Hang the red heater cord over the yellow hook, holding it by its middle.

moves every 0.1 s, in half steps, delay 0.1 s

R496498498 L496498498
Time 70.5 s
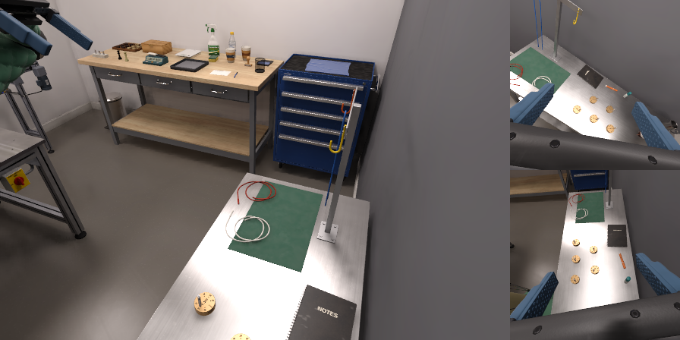C536 R474552242521567571598491480110e377588147 L419533381579561487498482402110e318554486

L498502502
L501508506
L507520515
L512536521502500500500
L519552532
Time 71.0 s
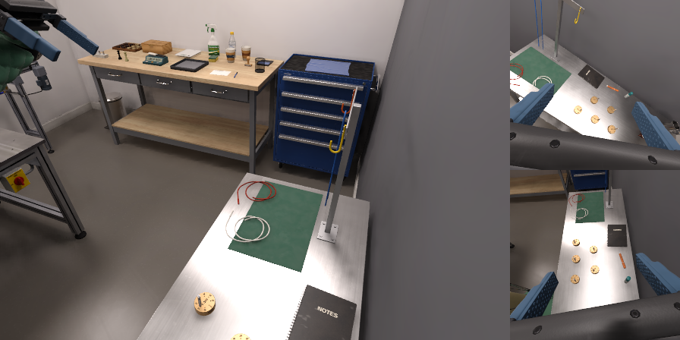C536 R474552242521567571598491481110e377588147 L421538384578561487498482402110e313556486

L528568541504498502500
L533578548
R496496498 L535582550504498502500
L535586552
L537588554504498502500e476504498
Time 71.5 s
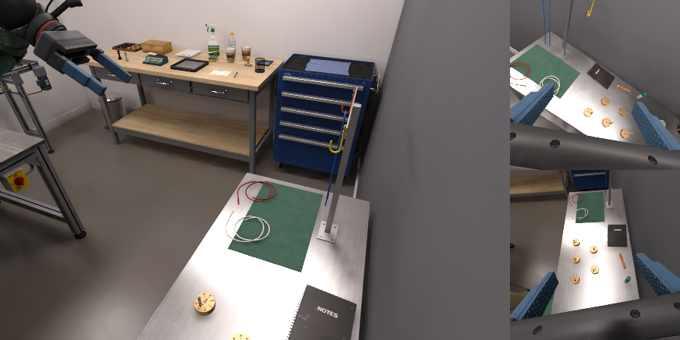C536 R474552242521567571598491480110e377588147 L430559396577562490499484401110e298558484

L535586552504496502500e490502499
L537584552e496498500
L537584552504498500500e500494500
L537588554504498502500e510494501
L537588554504498502500e520496502
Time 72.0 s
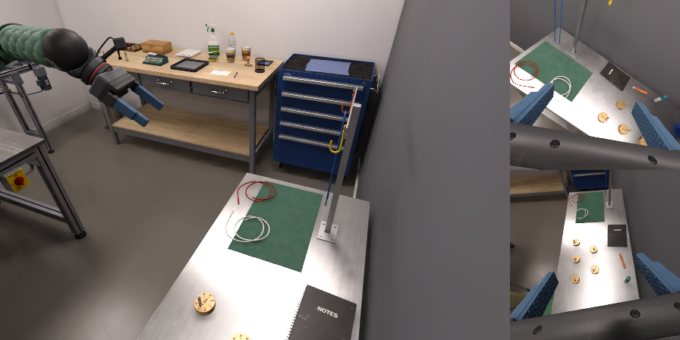C536 R474552242521567571598491481110e377588147 L441582410576564492501487401110e293558484

L537586554504498502500e526500505
L537586554504498502500e529504507
L537586552504498502500e537506508
L535584552504498500500e542508506
L535586552504498500500e541510508
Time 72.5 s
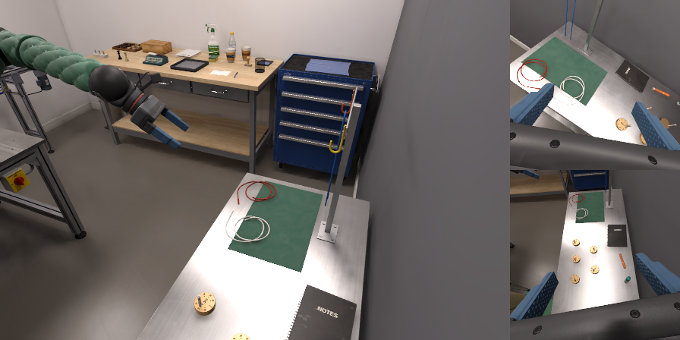C536 R474552242521567571598491481110e377588147 L451605424575566495503489401110e297558484

L537586552504498502500e549510509
L537586552504498502489e556510508
L535584552504498502500e554510507
L535584552504498502478e556518508
L537584552504496502500e561522508
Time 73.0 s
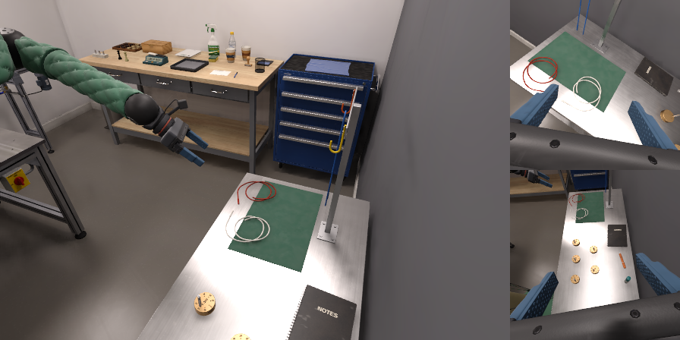C536 R474552242521567571598491481110e377588147 L462629439574567498504492400088e307561486

L537584552504498500489e564522506
L537586554504498500500e566520505
L535586554504498502489e564522504
L537584552504498502500e568528503
L537582552504498502489
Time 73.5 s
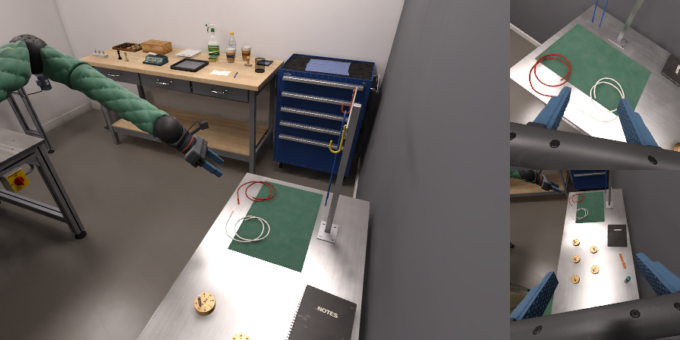C536 R474552242521567571598491481110e377588146 L472652453573569501506496400066e320566487

L537584552504498502500
L537582552504498500489
L535582550504498500500e575530496
L533578548504498502500e575534494
L530570543
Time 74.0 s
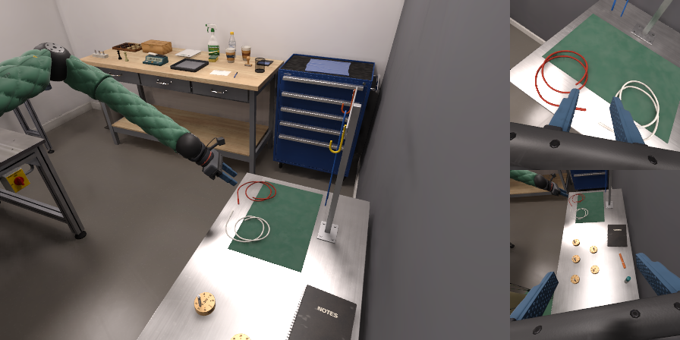C536 R474552242521567571598491481110e377588146 L483675466571570504507498400044e336572487

L523554534502498500500
L515538526502498500500
L510524517502498500500
L503510506
hold
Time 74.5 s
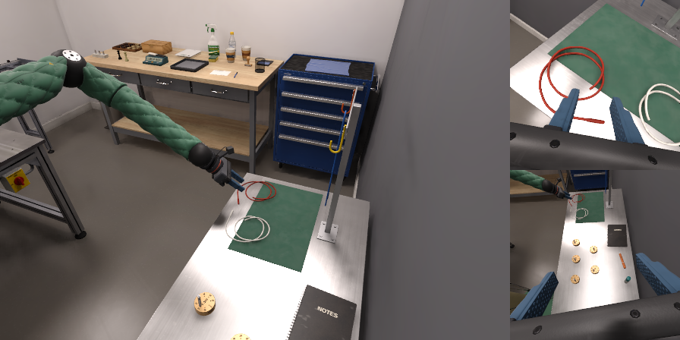C536 R474552242521567571598491481110e377588146 L487686473571570506508500400044e344575486

hold
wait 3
L496494498
hold
hold
hold
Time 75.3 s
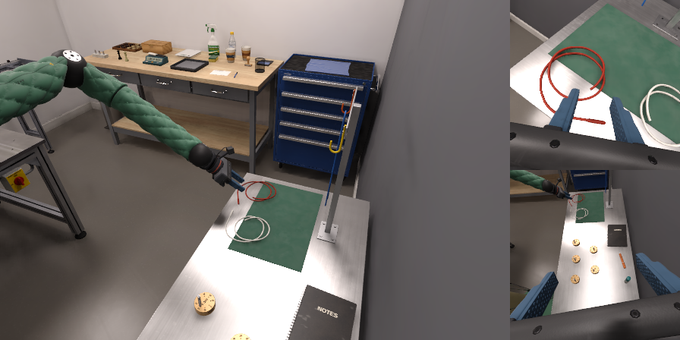C536 R474552242521567571598491481110e377588146 L487686473571570506508500400044e344575486

L500502498500500500482
L508512499
L518528498502502500500
L524542498
L524544498
L520540498500502500500
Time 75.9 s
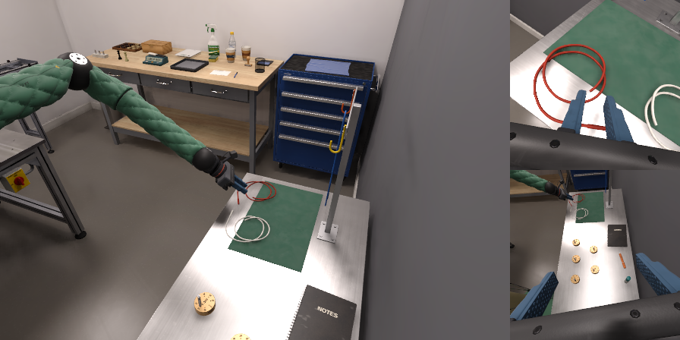C536 R474552242521567571598491481110e377588146 L492693473571570505507500400026e352578484

L512532499
L506524499
R494496497 L500514500
L500508500
hold
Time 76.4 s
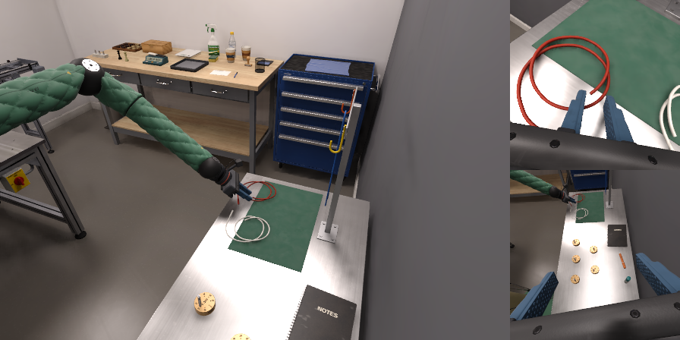C536 R474552242521567571598491481110e377588146 L495700473571570505506500400026e358580482

hold
hold
L498496498500500500474
hold
hold
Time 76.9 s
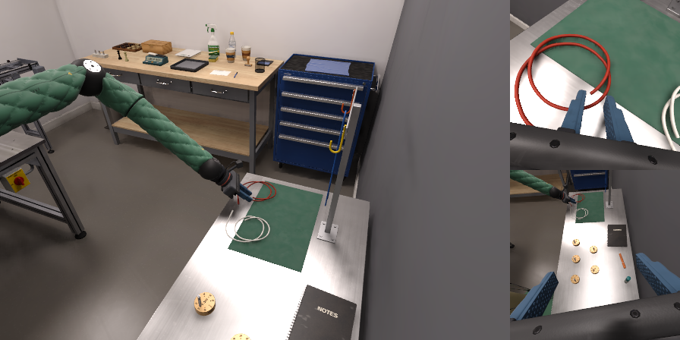C536 R474552242521567571598491481110e377588146 L495701473571571505506500400010e358580482

L496496500
hold
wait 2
L498490498
L498482498
L498472496500498500500
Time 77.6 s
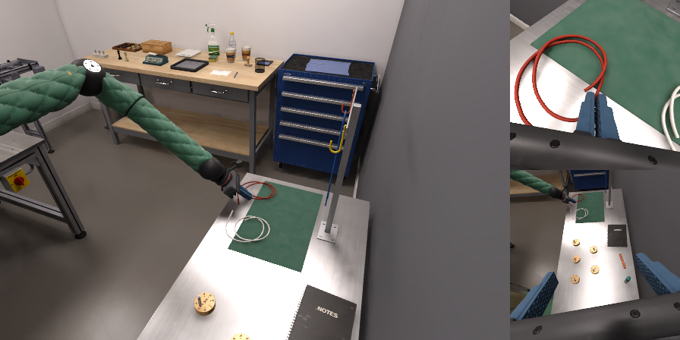C536 R474552242520567571598491481110e377588146 L495700473571571505506500400004e358580482

L501462494
L501450490500498498500e496498500
L503438490500496498500e490496503
L505424488500494500500e488496503
L505416486500494500500
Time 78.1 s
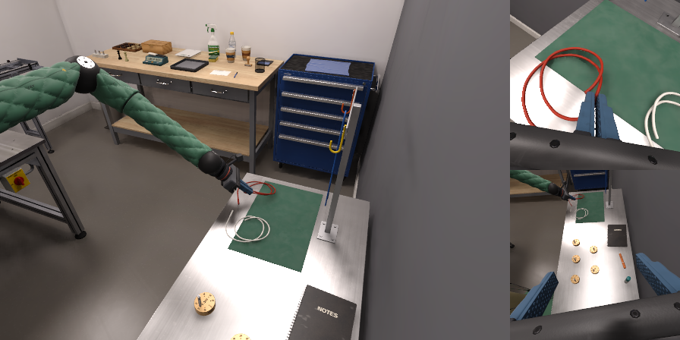C536 R474552242521567571598491481110e377588146 L496689471571570507509500400004e352578484

L506406484500494500500
L508396483500494500500
L510388481500492500500e488494503
L510386481500492500500e492500501
L510384481500492500500e498500500
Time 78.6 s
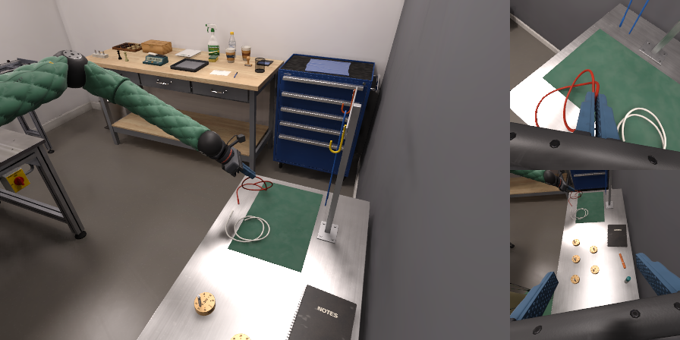C536 R474552242520567571598491481110e377588146 L498664467570571511515500401004e344575485

L510382483500490500500e500500500
L508384483500490500500
L508384483500490498500
L508382483500492500500
L508382483500492500500e522504496
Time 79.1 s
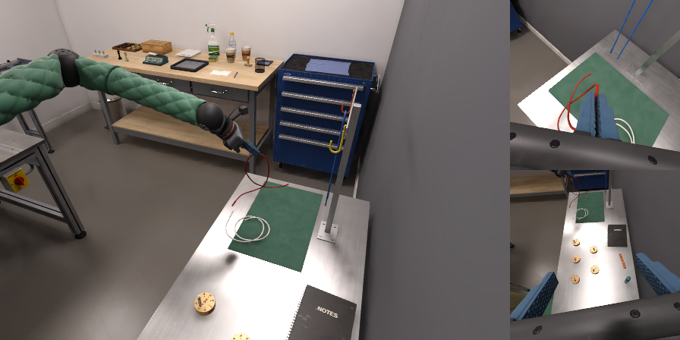C536 R474552242520567571598491481110e377588146 L501634463569570517524500403004e342574486

L508386483500490500500e529506495
L508390481500490498500e537510494
L513396475500490500500
L517404468500490500500
L522416458500490500500
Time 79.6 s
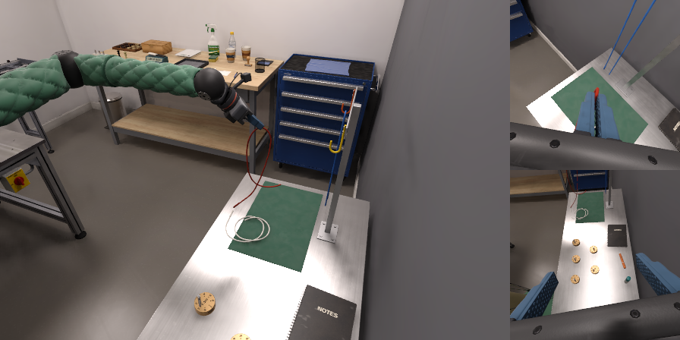C536 R474552242521567571598491481110e377588146 L505606458567571522531500405004e348575485

L527426450502492500500
L534436443500492498500
L537446435500490498500
L542458426500490500500
L546468418500490500500
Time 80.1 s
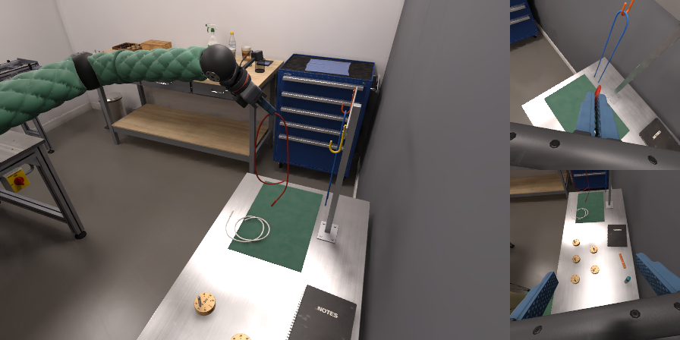C536 R474552242520567571598491481110e377588146 L514591443565571528539500408004e366575480

L551476411500490500500
L551482413502492500500
L546484418502492498500
L541486428500492498500
L535488437e575498451
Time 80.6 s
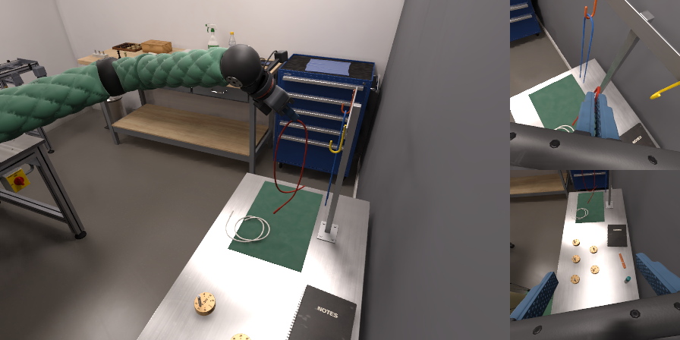C536 R474552242520567571598491481110e377588146 L528586422563570533546500411004e389576468

L530488445500496500500e567492455
L521488456500496500500e558494460
L518490462500496500500e552500463
L513494475e539504472
L506496482
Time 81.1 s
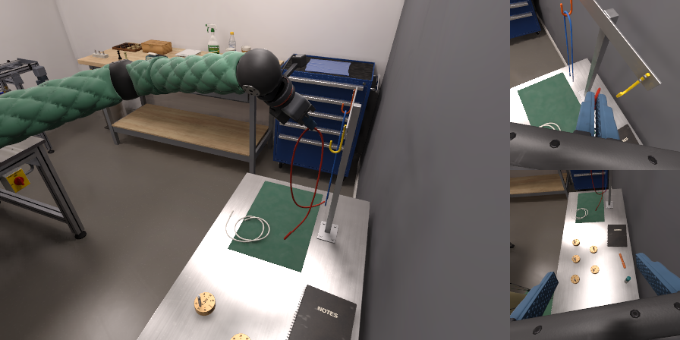C536 R474552242521567571598491480110e377588146 L535584410561571535550500413004e400575461

hold
L496494496
hold
hold
hold
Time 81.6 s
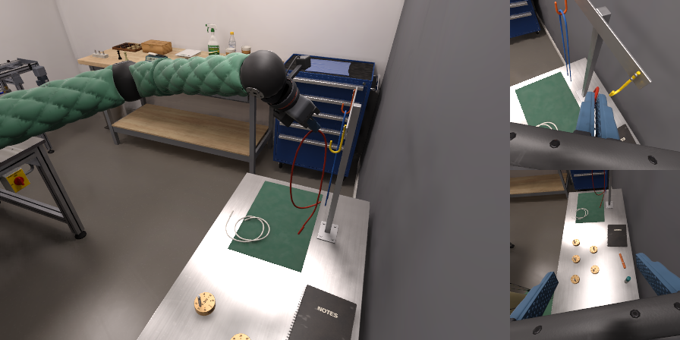C536 R474552242521567571598491481110e377588146 L536584408561571535550500413004e401575461

hold
hold
hold
hold
hold
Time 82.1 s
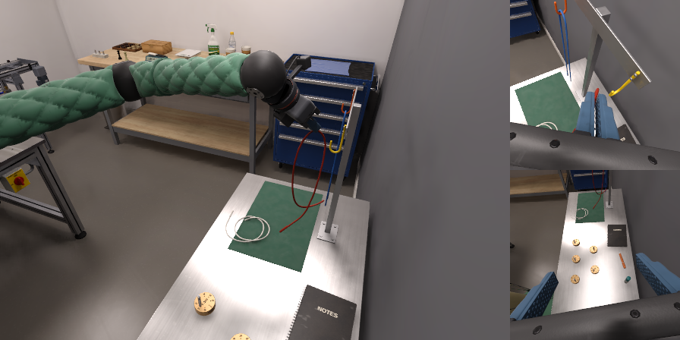C536 R474552242521567571598491480110e377588146 L536585408561571535550500413004e401575461

hold
hold
hold
hold
hold
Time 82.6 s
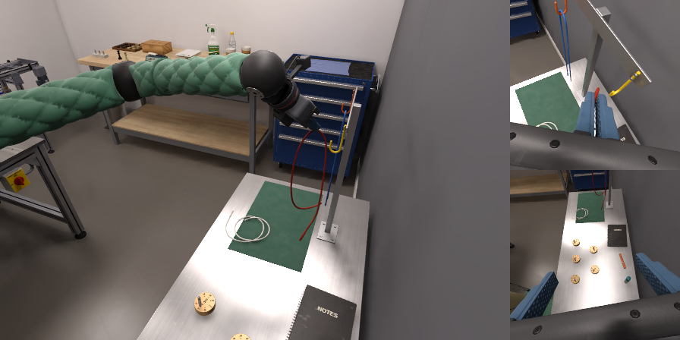C536 R474552242521567571598491481110e377588146 L536585408561571535550500413004e401575461

hold
hold
hold
hold
hold
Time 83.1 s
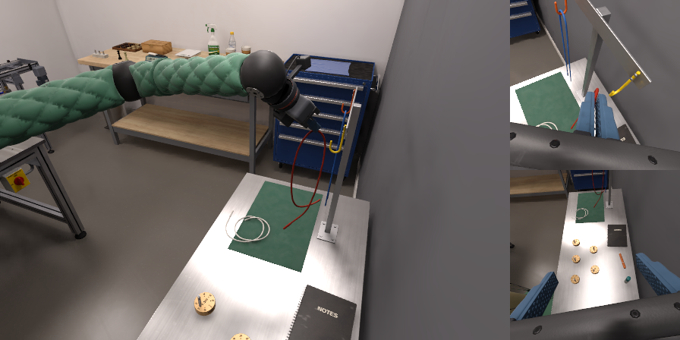C536 R474552242521567571598491481110e377588146 L536585408561571535550500413004e401575461

hold
hold
hold
hold
hold
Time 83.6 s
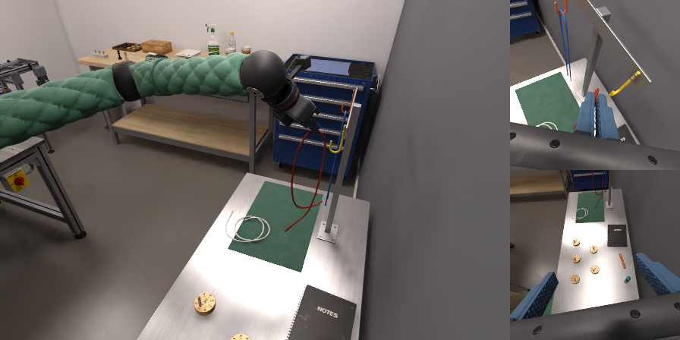C536 R474552242521567571598491481110e377588146 L536585408561571535550500413004e401575461

hold
hold
hold
hold
hold
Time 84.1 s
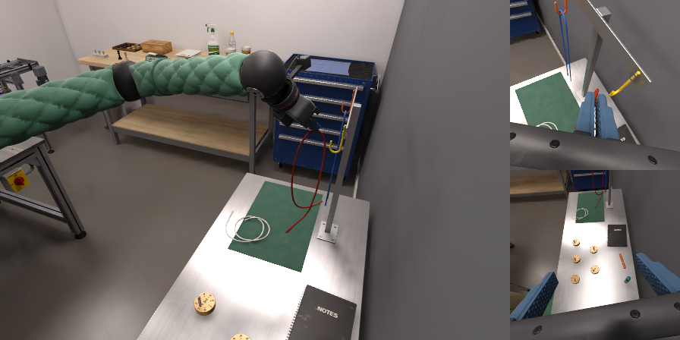C536 R474552242521567571598491481110e377588146 L536585408561571535550500413004e401575461

hold
hold
hold
hold
hold
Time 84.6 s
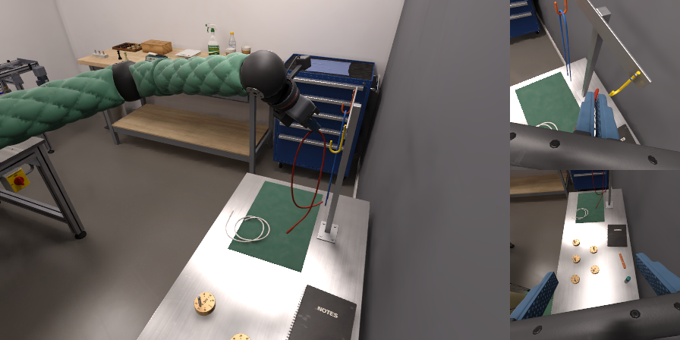C536 R474552242521567571598491481110e377588146 L536585408561571535550500413004e401575461

hold
hold
L502496496500498500500
L511494491500496500500
L524494482500492500500
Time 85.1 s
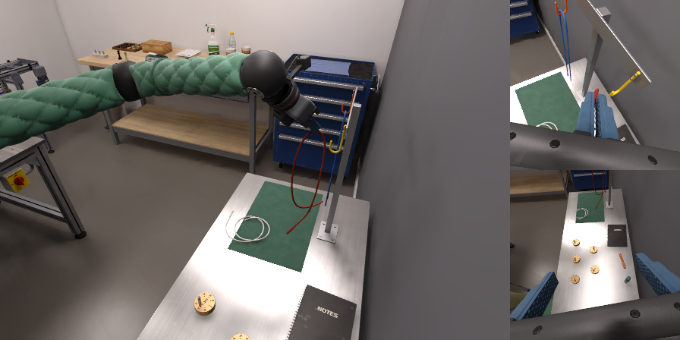C536 R474552242521567571598491480110e377588146 L537585408561571535550500414004e402575459

L532494477502490498500
L535496471502488498500
L529500475500490500500
L516508482500492500500
L503516486
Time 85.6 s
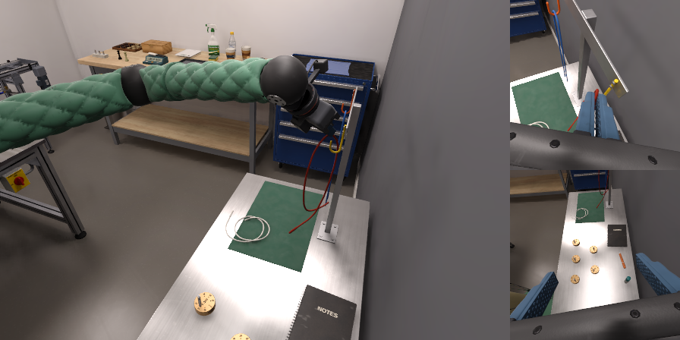C536 R474552242520567571598491481110e377588146 L545585402558571541558500418004e412575451

L495522491
L491522493
L490524495
L492524495
L494522495
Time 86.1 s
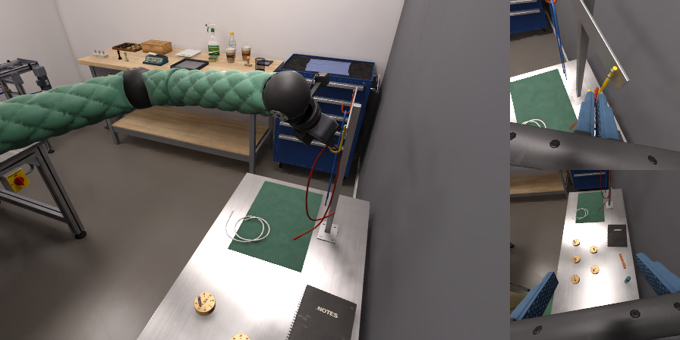C536 R474552242521567571598491480110e377588146 L545592401558570542558500419004e411577452

L494520495
L494512497
L494506499
hold
hold
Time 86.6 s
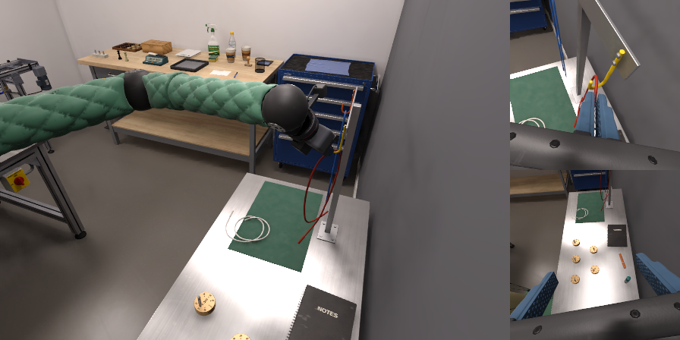C536 R474552242520567571598491481110e377588146 L544597400558570542559500419004e411578452

hold
hold
hold
hold
hold
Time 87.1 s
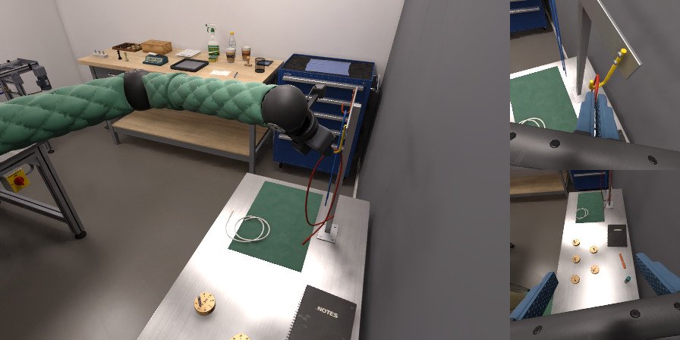C536 R474552242520567571598491481110e377588146 L544597400557570542559500419004e411578452

hold
hold
hold
hold
hold
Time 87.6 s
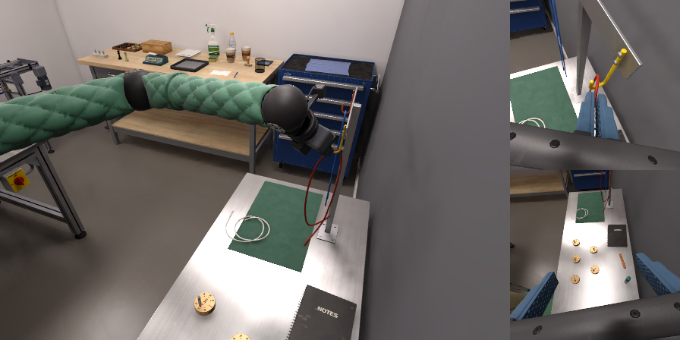C536 R474552242520567571598491481110e377588146 L544597400557570542559500419004e411578452

hold
hold
hold
hold
hold
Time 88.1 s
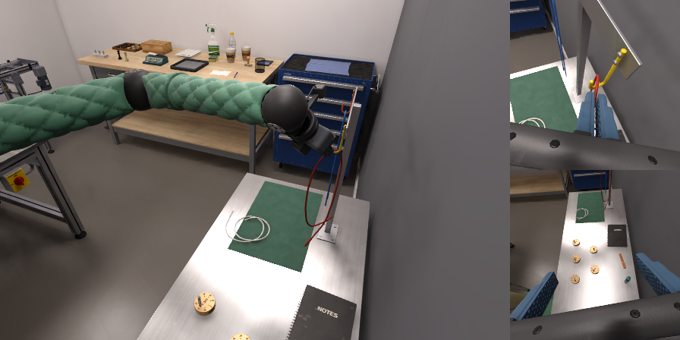C536 R474552242520567571598491481110e377588146 L544597400557570542559500419004e411578452

hold
hold
hold
L496496498500498500514
hold
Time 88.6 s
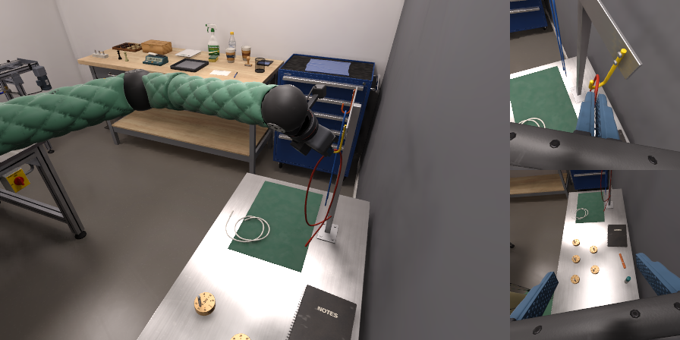C536 R474552242520567571598491481110e377588146 L544597400557570542559500419004e411578452

L496496498500500500500
hold
L494494499
L490490497
L482484494500500500505
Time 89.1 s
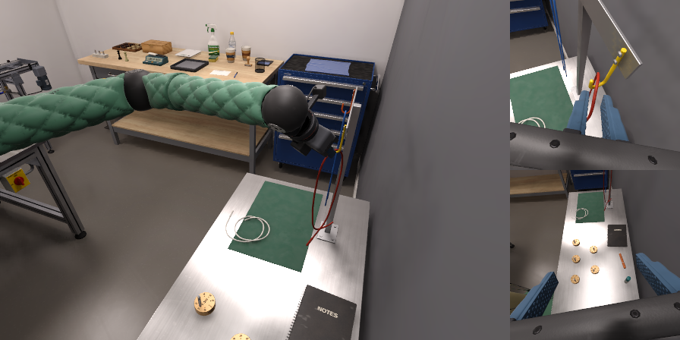C536 R474552242521567571598491481110e377588146 L544597400557571542559500419018e411578452

L467474491
L450464493500500500519
L434456499e480488514
L423456506500500500520
L418456512
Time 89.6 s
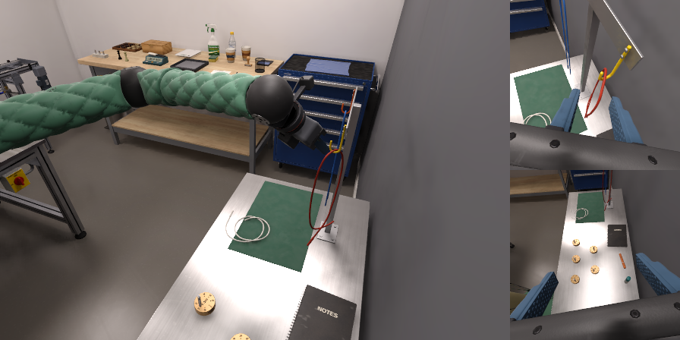C536 R474552242520567571598491481110e377588146 L533589400557570542559500419052e404575458

L426462513500500500508
L447470509
L467482505
L484490500
hold
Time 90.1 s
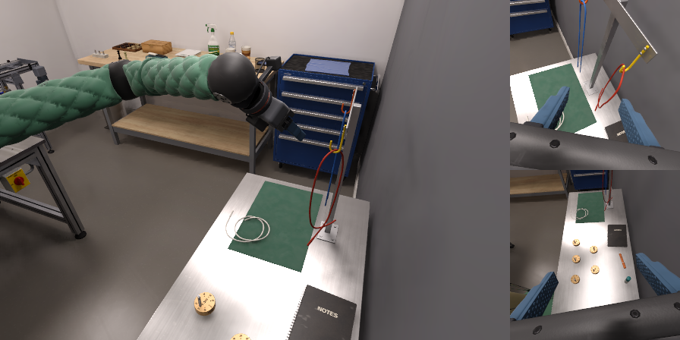C536 R474552242521567571598491481110e377588146 L519583402558570542559500419070e397575463

L496496498
hold
hold
hold
L494494497
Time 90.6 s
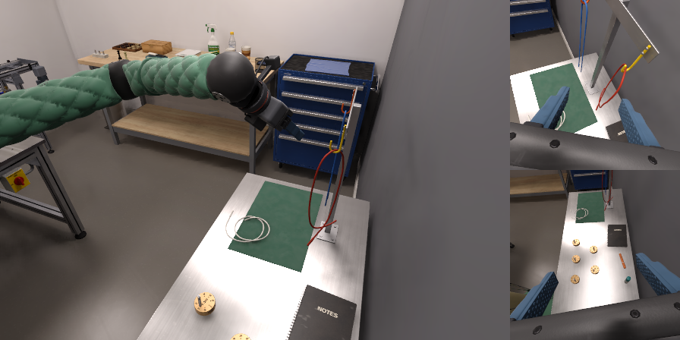C536 R474552242520567571598491481110e377588146 L519583402557570542559500419070e397575463

hold
hold
hold
hold
hold
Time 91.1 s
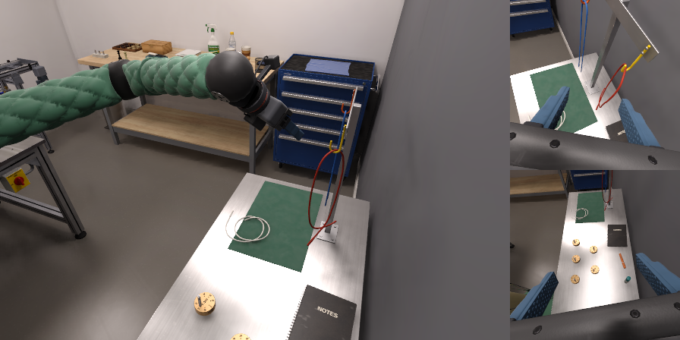C536 R474552242521567571598491480110e377588146 L519582402557570542559500419070e397575463

hold
hold
hold
hold
hold
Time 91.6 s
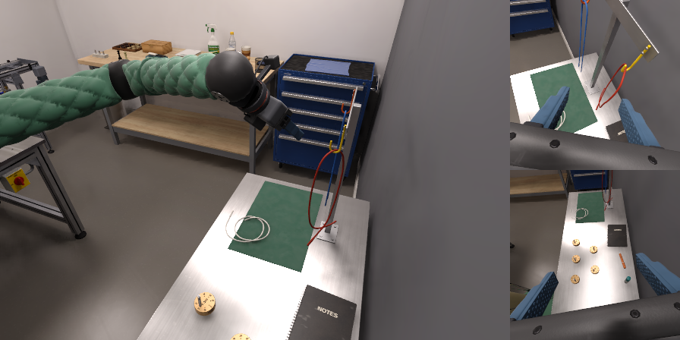C536 R474552242521567571598491481110e377588146 L519582402557570542559500419070e397575463

done
